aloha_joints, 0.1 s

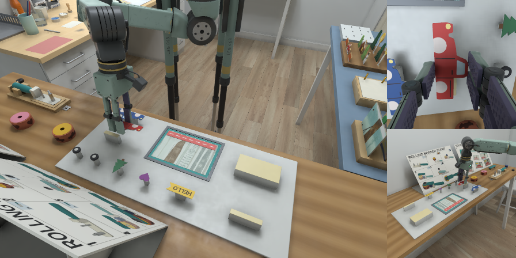R joints 85 100 -76 111 -81 92 -40, 657 -219 84, 16 -3 -99, 91 -39 15, 39. Torso joints 577. Base. Camera 1110 -30 496, -72 1 -69, 0 100 2
[1.482, 1.741, -1.324, 1.931, -1.418, 1.612, -0.691, 0.32, 0.577, 0.000, 0.000, 0.000]

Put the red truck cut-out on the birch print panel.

[1.482, 1.726, -1.310, 2.087, -1.488, 1.517, -0.534, 0.28, 0.577, 0.000, 0.000, 0.000]
